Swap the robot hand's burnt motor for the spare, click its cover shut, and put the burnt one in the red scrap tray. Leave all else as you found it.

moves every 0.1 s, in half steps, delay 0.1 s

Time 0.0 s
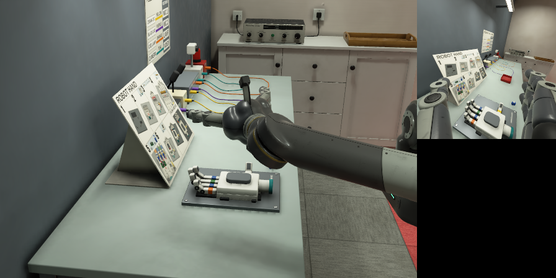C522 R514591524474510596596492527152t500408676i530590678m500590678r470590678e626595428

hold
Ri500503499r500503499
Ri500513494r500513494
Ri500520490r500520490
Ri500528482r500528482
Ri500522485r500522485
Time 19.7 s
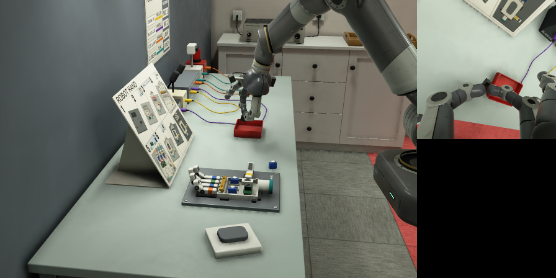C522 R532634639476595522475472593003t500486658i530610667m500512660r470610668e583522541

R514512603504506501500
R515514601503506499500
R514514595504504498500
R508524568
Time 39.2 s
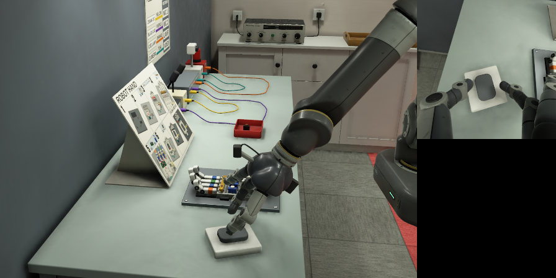C522 R516643487444583504506500600056t500459676i530623658m500539678r470623659e620513487

R504530501
R503524499
R502514501
hold
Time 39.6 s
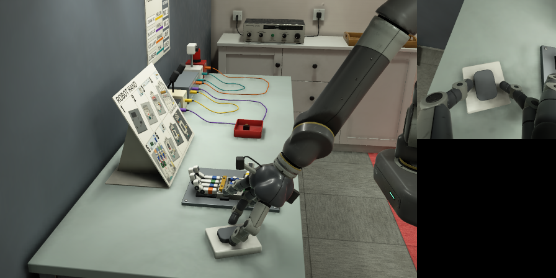C522 R517651488443582501500499600056t500459676i530623658m500539678r470623659e613513491

R500502500
Rt500505500m500496500
hold
Rt500505500m500496500
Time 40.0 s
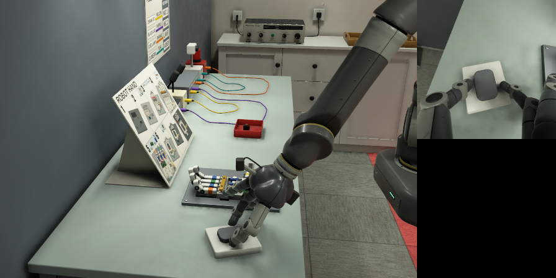C522 R517651488443582500500500600056t500460676i530623658m500538678r470623659e612513492

Rt500505500m500496500
Rt500505500m500496500
Rt500505500m500501500
Rt500505500
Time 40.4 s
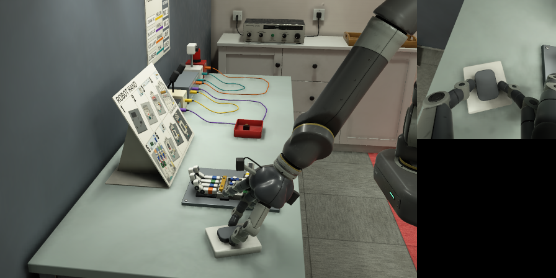C522 R517651487443582500500500600048t500464676i530623658m500535678r470623659e612513492

Rt500502500m500498500
Rt500507498i500499501m500485497r500499500
Rt500514496i500495504m500473493r500496503
Rt500519494i500492507m500468490r500492506
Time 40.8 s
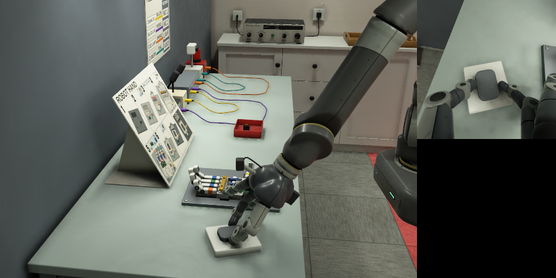C522 R517651488443582500500500600046t500466676i530623659m500535678r470622659e612513492

Ri500491507m500470490r500493505
Rt500520494i500492506m500470490r500496503
Ri500492506r500499501
Ri500492505r500501499
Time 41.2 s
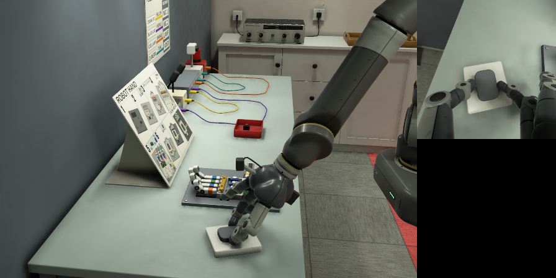C522 R517651488443582500500500600043t500467676i530614666m500533678r470608670e612513492

R500498500
R500480500
R501460503i500496502r500502499
R502450508i500494503
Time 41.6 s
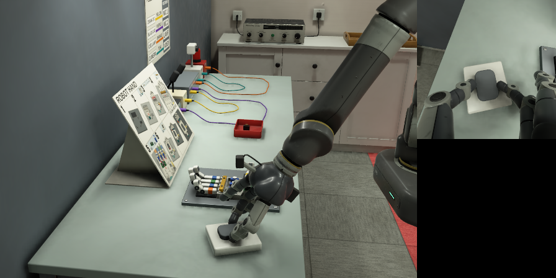C522 R517649488444583500500500600042t500467676i530606671m500532678r470604672e614512492

R500448514500502500500
R499448516500504500500i500495503
R503450535500508500500i500495502
R505456568500512500500
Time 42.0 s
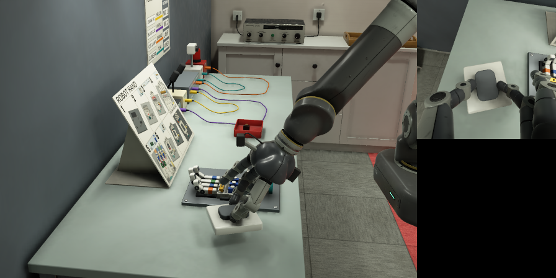C522 R517636491444583501502500600042t500467676i530599675m500532678r470607671e625510493

R508466594501516498500
R508476604503520499500i500498501e517492521
R507486605502522501500e507494522
R510496609500522500500e497496519
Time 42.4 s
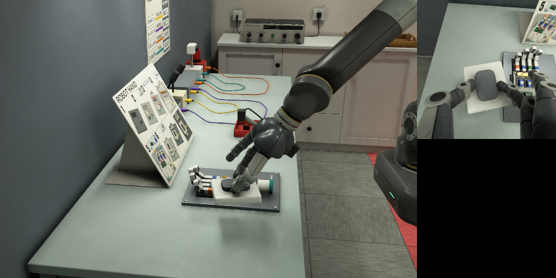C522 R519630511444583508515500599042t500467676i530595676m500532678r470607671e631507499

R510500609502520501500e491496518
R511502608502520501500
R508508589502518501500
R505516558503512499500
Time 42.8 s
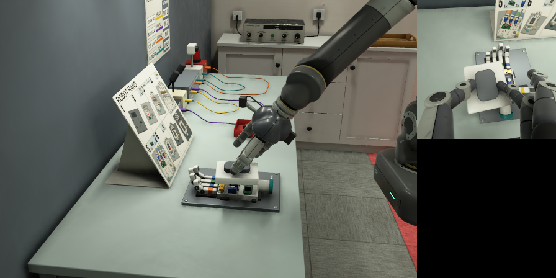C522 R522630535446583516529501596042t500467676i530594677m500532678r470607671e630506506

R501520534503508499500
R503520528500506500500
R503522528500506500500
R503524521
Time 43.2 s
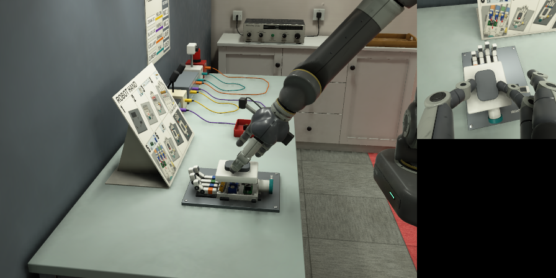C522 R522634544447583519535500594042t500467676i530594677m500532678r470607671e624506509

R500526507
R500528500
R502524501
R500512500
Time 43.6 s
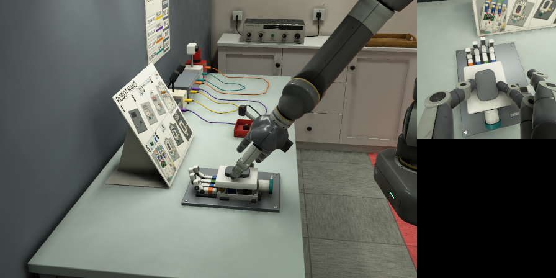C522 R522640545448583520536500593042t500467676i530594677m500532678r470607671e618506511

hold
hold
hold
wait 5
R504502501
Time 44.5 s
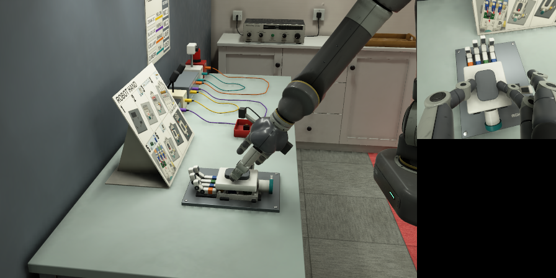C522 R522641545447583520536500593042t500467676i530594677m500532678r470607671e617506512

R506504502
R506506502499500502500
R504508501
R503508499
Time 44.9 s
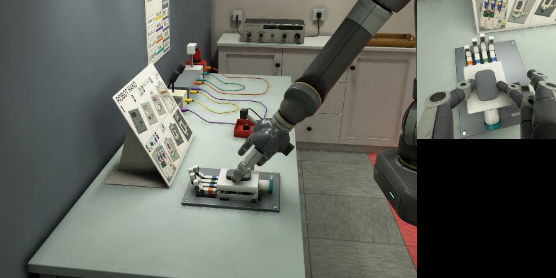C522 R523642546447582520536501593042t500467676i530594677m500532678r470607671e617506513

R501510498
R500510500
R502510501
hold
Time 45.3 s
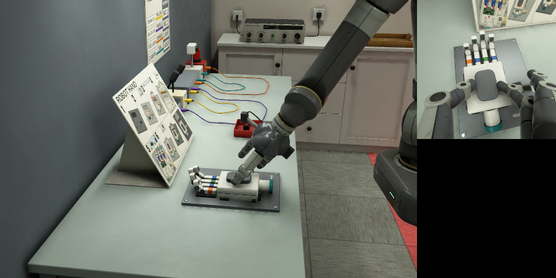C522 R523644545447582520536501593042t500467676i530594677m500532678r470607671e615507514

hold
R501512498
R501518498
R503524499
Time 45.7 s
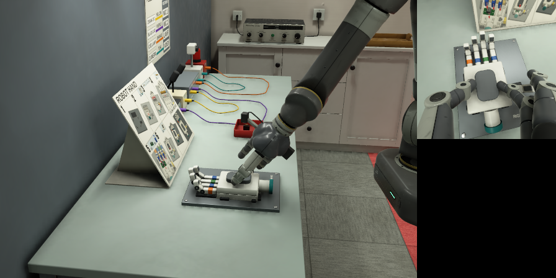C522 R523644545446582520536501593042t500467676i530594677m500532677r470607671e614507515

R502528501
hold
R501528498
hold
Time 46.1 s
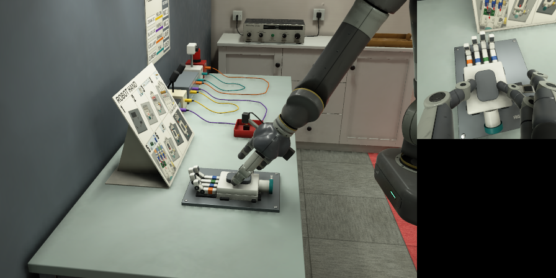C522 R523645545445581519535502594042t500467675i530594677m500532677r470607671e614507516

hold
R502518501
R502510501
R502500501502502497500
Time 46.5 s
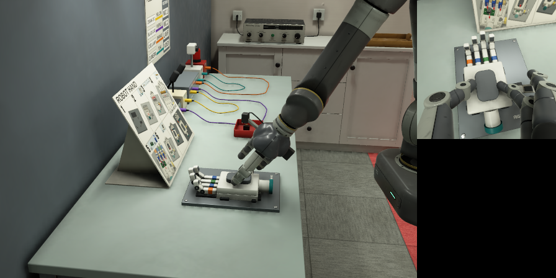C522 R523645545446582519535502594042t500467675i530594677m500532677r470607671e614507516

R502494501
R500492500
R500496500
R500502500
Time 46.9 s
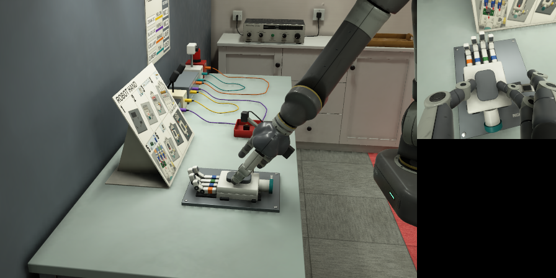C522 R524644545447582520536501593042t500467676i530594677m500532677r470607671e615507514

R500508500
hold
hold
hold
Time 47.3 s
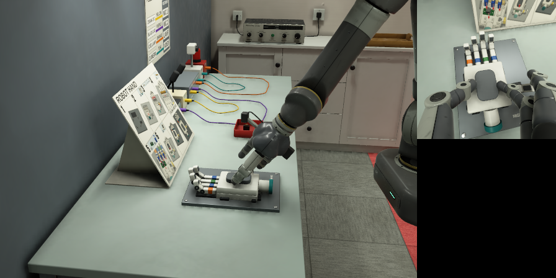C522 R523644545446582520536501593041t500467675i530594677m500532678r470607671e615507514

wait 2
Rt500510498m500484496
Rt500499500m500499500r500501500
Rt500498500m500501500
Rt500497500m500502500
Rt500497500m500503500
Rt500493500i500509496m500507500r500505497
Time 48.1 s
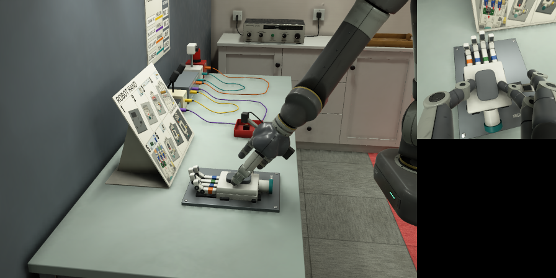C522 R524644545446582520536501593046t500465676i530594677m500535678r470607671e615507514

Rt500491500i500517491m500508500r500511492
Rt500491500i500517490m500508500r500512491
Rt500492500i500515490m500506500r500510491
Ri500513490m500505500r500509492
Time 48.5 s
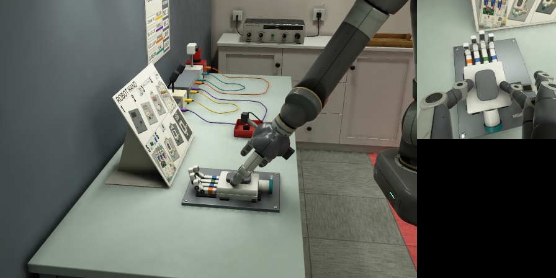C522 R524645545447582520536500593058t500459675i530608670m500540678r470615666e614507514

R500496500t500495501i500512491r500508493
R500482500t500501500m500497500
R500472500t500501501m500497500r500503497
R501474498498500499500t500486505i500501499m500513504r500505496
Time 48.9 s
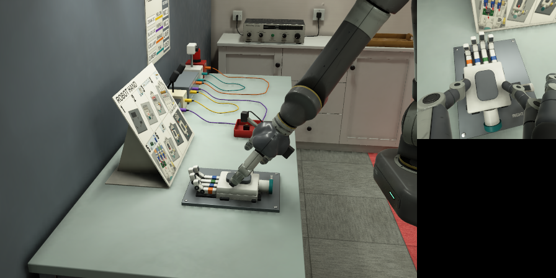C522 R523644546447582520536500593067t500454676i530622660m500544678r470620662e616506514

R500478500499500497500t500463504i500501499m500534504
R499476502t500456499m500547499r500505496
R498476499499500497500t500467496r500504496
R500476500t500483496r500502498
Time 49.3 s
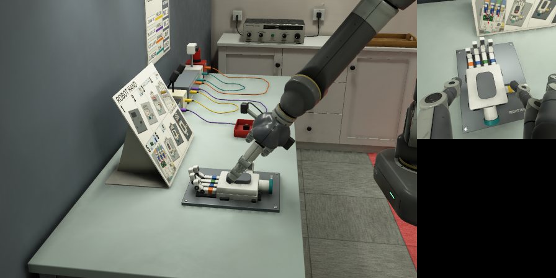C522 R524637546448583520536500593122t500426681i530624657m500572682r470623659e622506511

R500478500499500497500t500490497
R500476500
R499464502499500494500t500497499e520504465
R499448502497500491500e522508448
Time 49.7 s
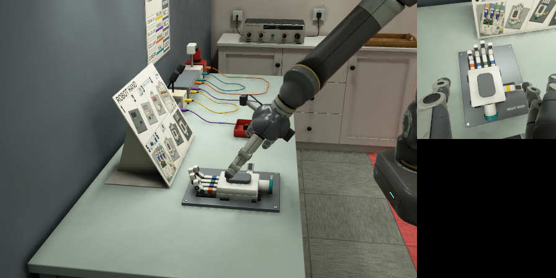C522 R524632546449584519536500593152t500408676i530625657m500590678r470625657e626506508

R498438499496500488500e521510449
R498438499496502488500e515510455
R499444502496502488500e508510462
R500462500e503508478
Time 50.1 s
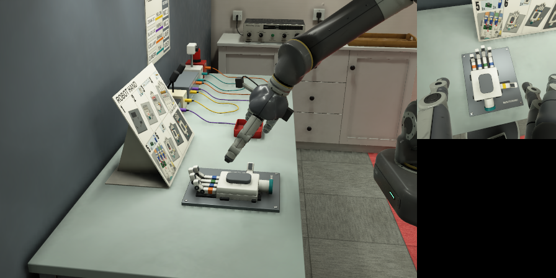C522 R523620545456588517537500593152t500407676i530625657m500590678r470625657e631507498

Re500504493
R501498503
hold
hold
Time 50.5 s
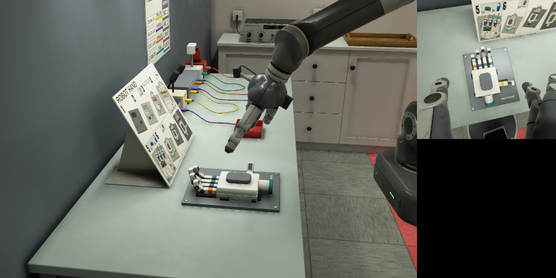C522 R524615546459590516537500593152t500407676i530625657m500590678r470625657e631508495

hold
hold
hold
hold
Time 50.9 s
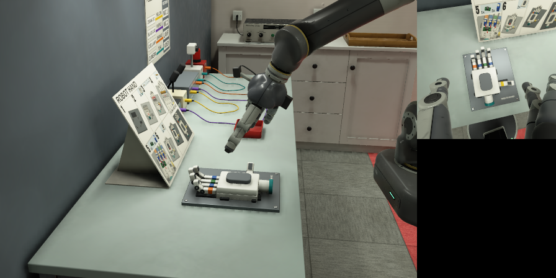C522 R524615546459590516537500593152t500407676i530625657m500590678r470625657e631508495

hold
hold
hold
hold
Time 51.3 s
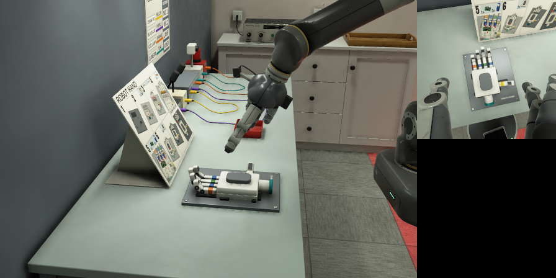C522 R524615546459590516537500593152t500407676i530625657m500590678r470625657e631508495

done
